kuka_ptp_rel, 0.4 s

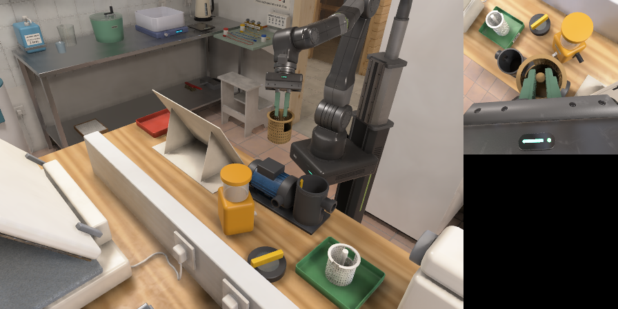R joints -27 -1 91 21 61 143, 421 191 345, 29 49 -82, 85 -52 -1, 15. Torso joints 472. Base. Camera 918 1028 854, -30 -76 -57, -93 37 0

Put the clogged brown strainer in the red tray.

PTP_REL {A1 17.56, A2 3.25, A3 -3.84, A4 3.87, A5 5.71, A6 -10.34}
GRIP(0.4)
